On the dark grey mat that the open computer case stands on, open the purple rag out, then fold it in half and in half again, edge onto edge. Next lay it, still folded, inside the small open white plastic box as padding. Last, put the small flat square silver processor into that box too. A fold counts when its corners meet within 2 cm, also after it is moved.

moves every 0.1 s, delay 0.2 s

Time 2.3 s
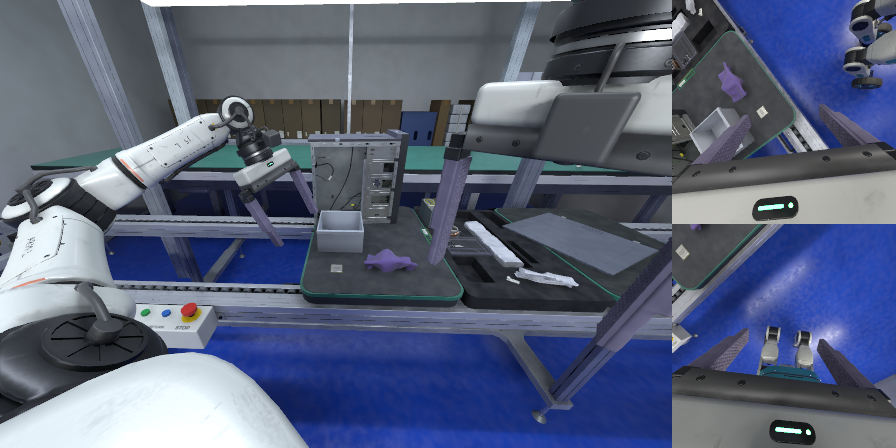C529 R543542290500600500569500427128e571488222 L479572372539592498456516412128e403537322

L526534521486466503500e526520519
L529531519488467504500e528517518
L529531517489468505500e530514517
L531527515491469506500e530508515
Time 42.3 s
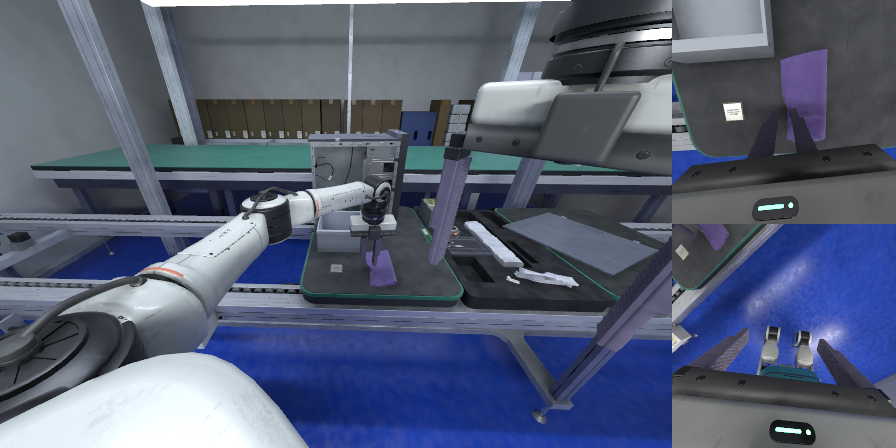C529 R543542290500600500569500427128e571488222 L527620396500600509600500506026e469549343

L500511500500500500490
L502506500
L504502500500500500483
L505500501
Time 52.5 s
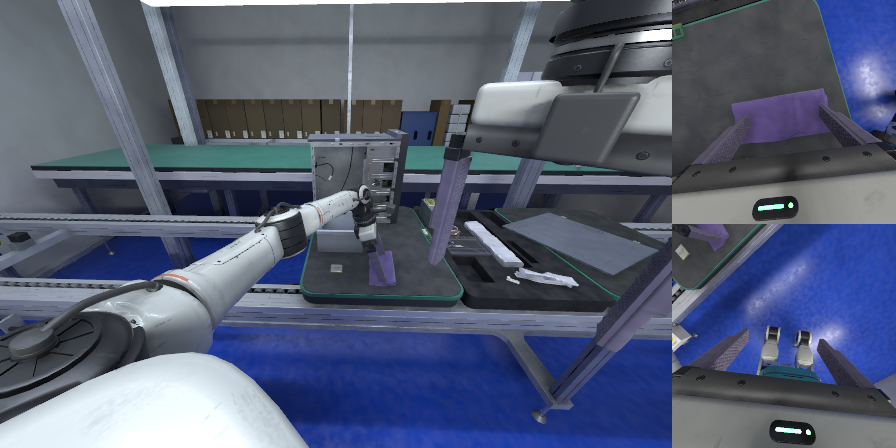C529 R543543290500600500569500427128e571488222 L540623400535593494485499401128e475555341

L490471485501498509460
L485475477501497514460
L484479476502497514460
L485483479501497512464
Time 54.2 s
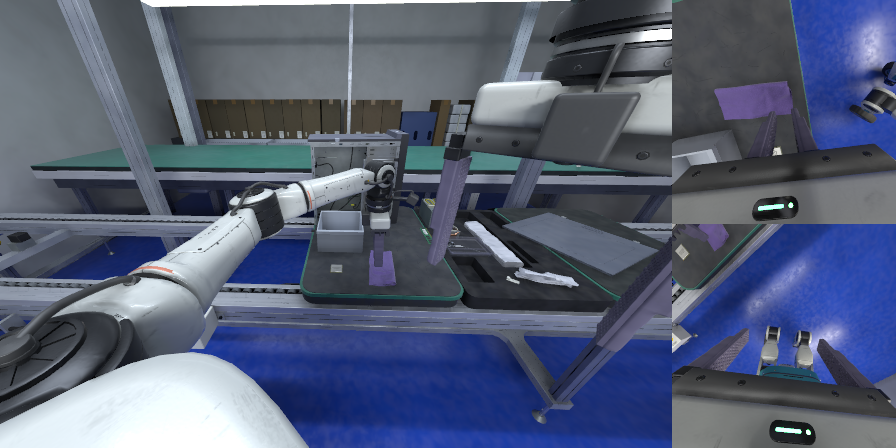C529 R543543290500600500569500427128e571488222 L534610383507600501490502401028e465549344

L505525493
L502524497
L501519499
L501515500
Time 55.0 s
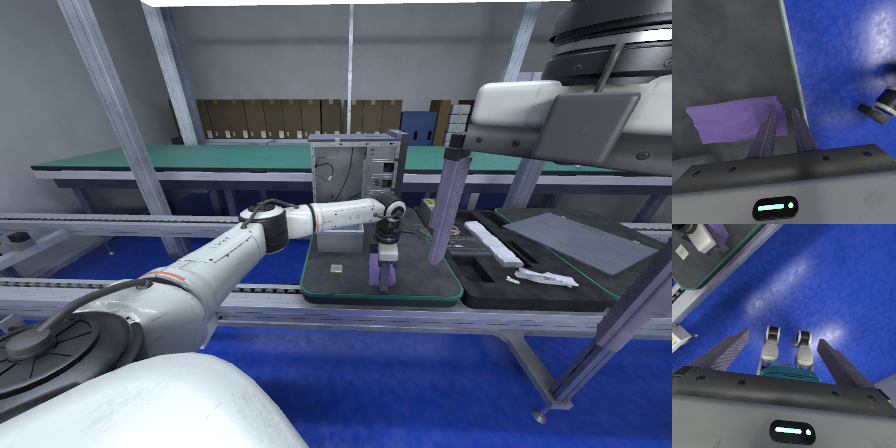C529 R543543290500600500569500427128e571488222 L537627379504600504487505401028e467555343

L500504505
L500504507501500500480
L500504503
L500505503500500500495
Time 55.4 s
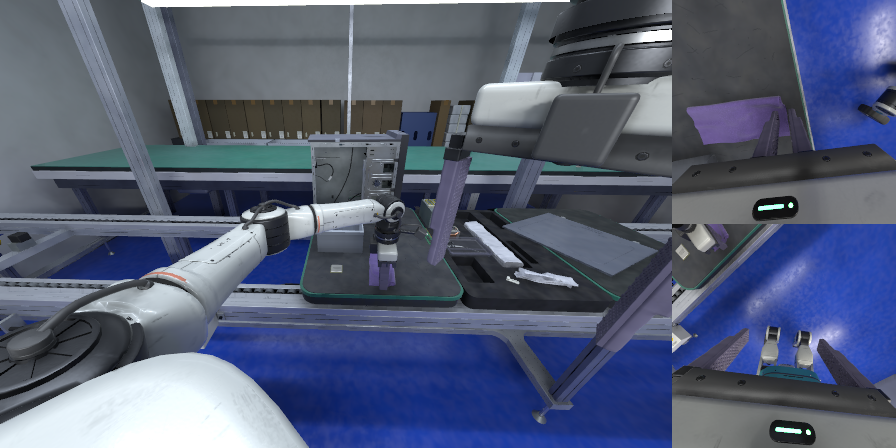C529 R543543290500600500569500427128e571488222 L537627381505600505488505401007e468555343

L500505505
L500505506
hold
hold
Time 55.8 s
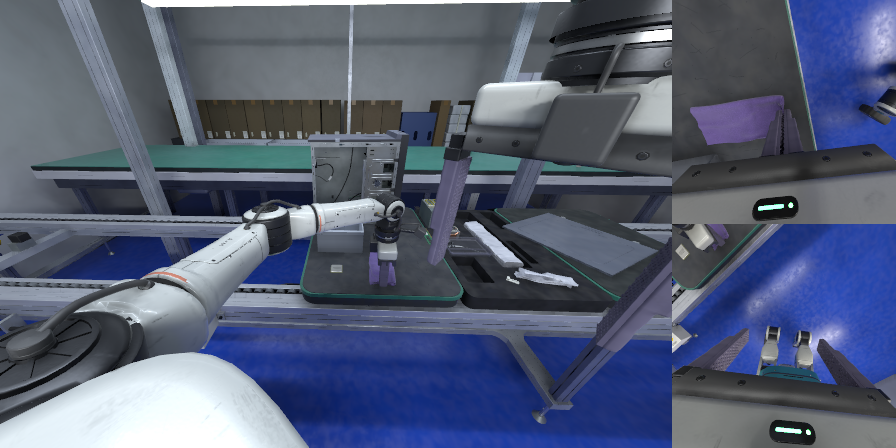C529 R543543290500600500569500427128e571488222 L538627382505600504487505401003e469555343

hold
L498503496
L497501488
L496497478498500501500
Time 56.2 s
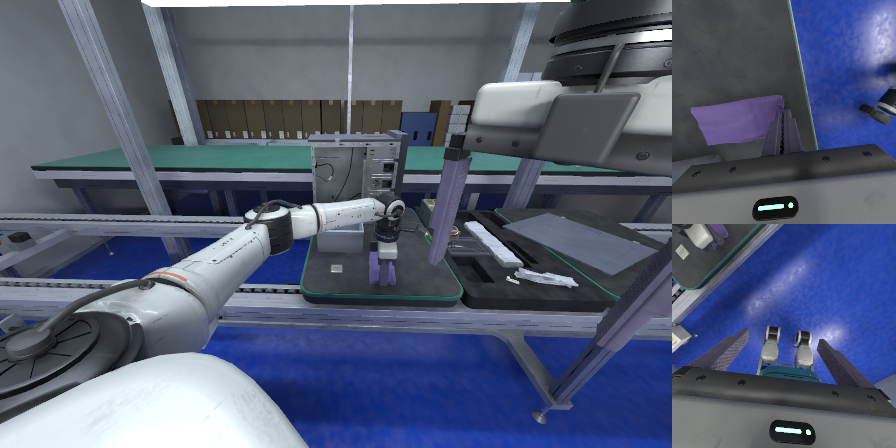C529 R543543290500600500569500427128e571488222 L537627382505600505488505401002e468555343

L496494472497500501500
L496492471
L495491471498500500500
L496491471497500500500
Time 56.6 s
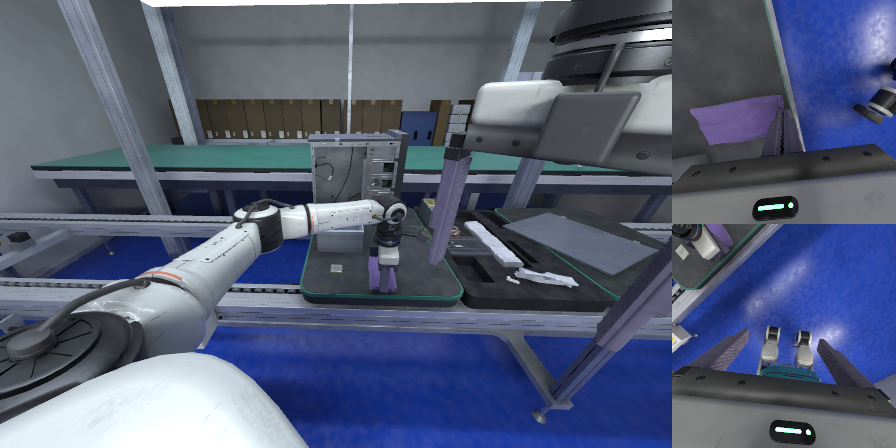C529 R543543290500600500569500427128e571488222 L536625371504600503488504401002e462555344

L497490474
L499486492500500500500
L501481513503500498500
L503481525504500498500
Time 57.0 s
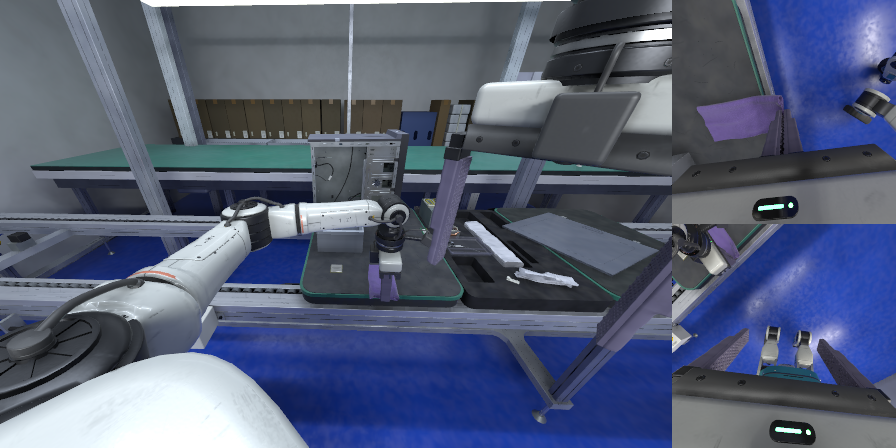C529 R543543290500600500569500427128e571488222 L535619362504600502488502401002e458553344

L504484530504500498500
L505489532503500498500
L505494533503501498500
L505502534503501499500
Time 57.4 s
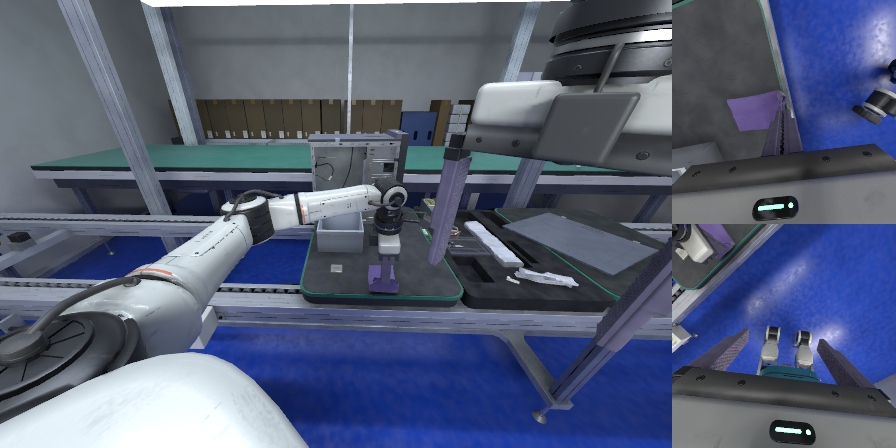C529 R543543290500600500569500427128e571488222 L536613374507600506488507401002e461550344

L505510532503500500500
L504516527504499500500
L503518522
L502516516503500499500
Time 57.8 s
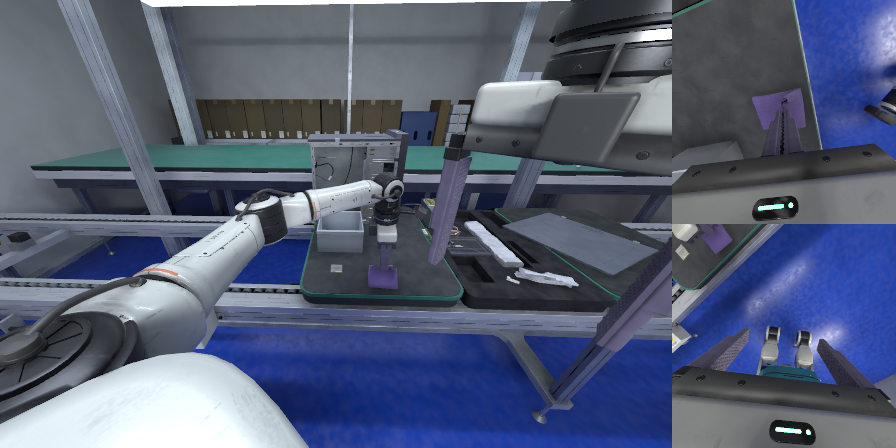C529 R543543290500600500569500427128e571488222 L538616388508599510487511401002e467551343

L501513510
L500508505
hold
hold
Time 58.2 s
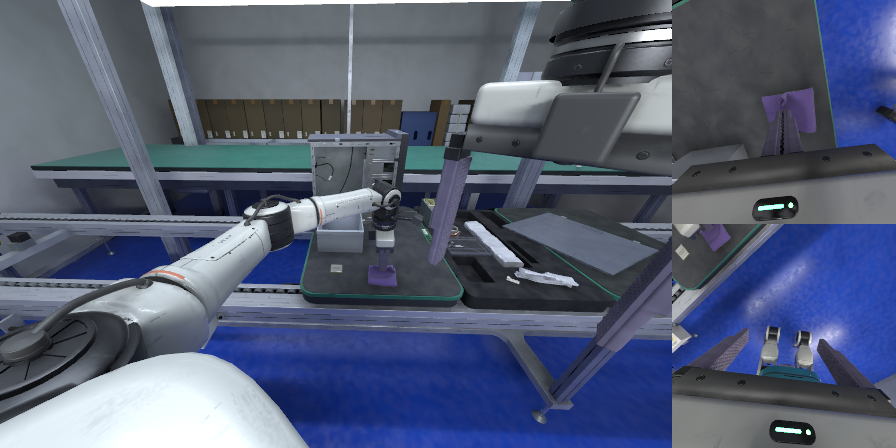C529 R543543290500600500569500427128e571488222 L539621393509599513487514402002e469553343

hold
L499502498
L499503498500499500530
L499501504502499500500
L501499511504500500539
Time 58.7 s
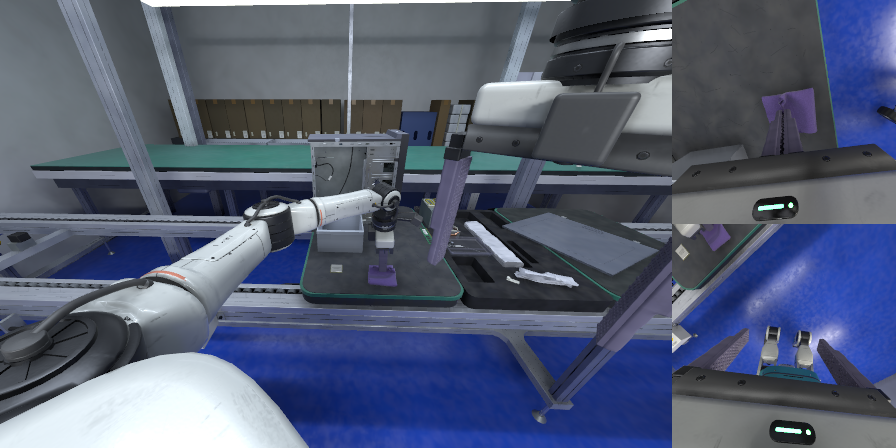C529 R543543290500600500569500427128e571488222 L538622392509599513488514402002e469554343

L502499515506500499500
L502500516508500499524
L501501515509500499500
L502501515509500499503
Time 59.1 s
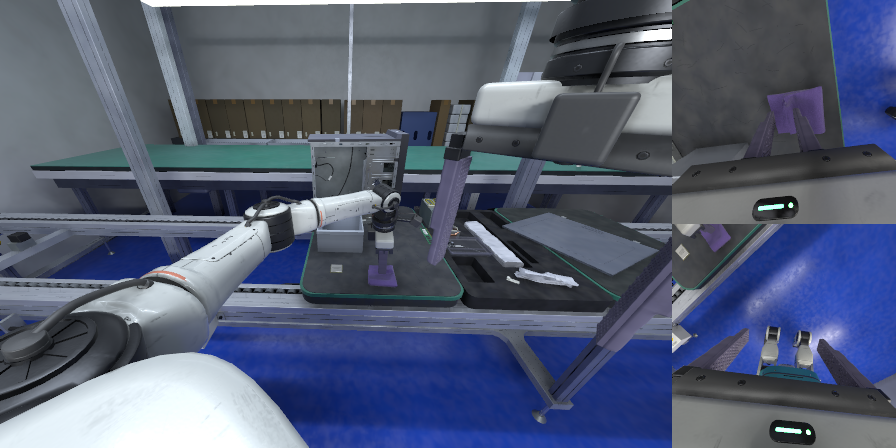C529 R543543290500600500569500427128e571488222 L539622397510598520488521403047e469554343

L502501512507500499500
L502500508505500499500
L501494505
L500488501
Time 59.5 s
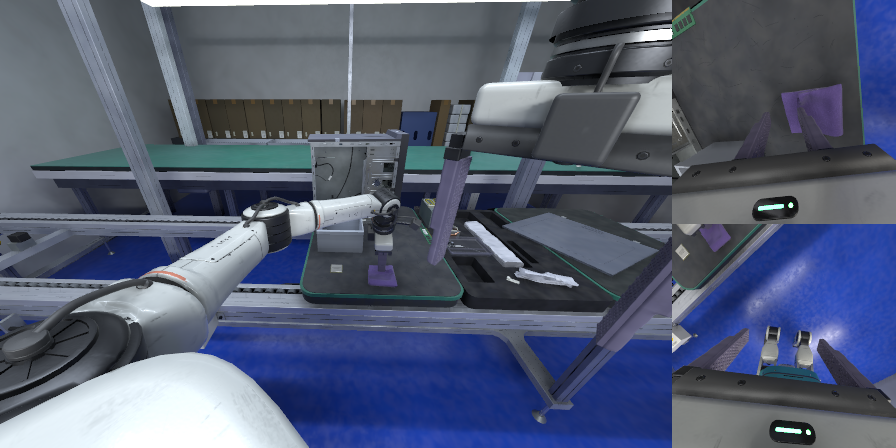C529 R543543290500600500569500427128e571488222 L539623403511594531489532406050e468554343

L497482498499500498500
L493481496497501497494
L487484494493501494500
L484488490490502490490e469494503
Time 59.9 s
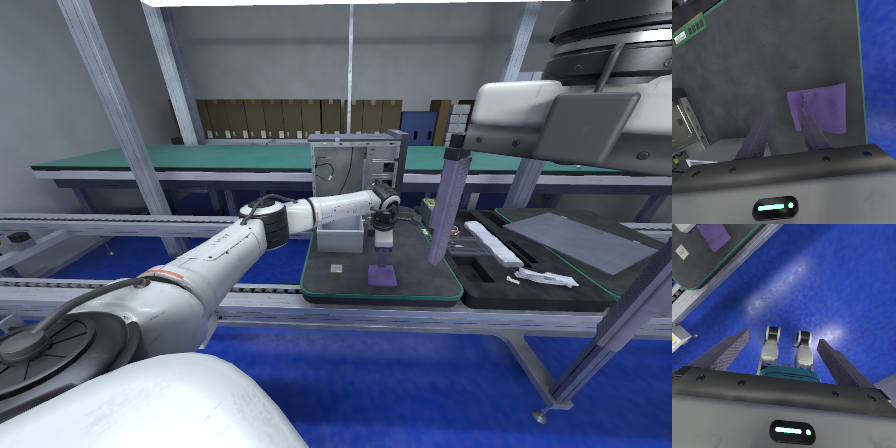C529 R543543290500600500569500427128e571488222 L539617403513594531489533406050e464552344

L480490489488502489500e466496501
L479490489487502489496
L480491488487503489500
L481491488488503489497
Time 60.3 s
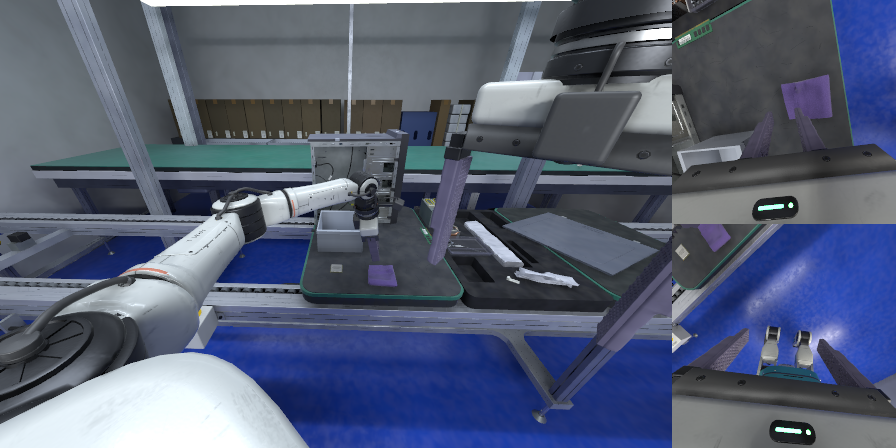C529 R543542290500600500569500427128e571488222 L532611400525595519491522403040e454550344

L483492490490502490500
L486493492492502492500
L490495494494501495500
L493497496495501497500
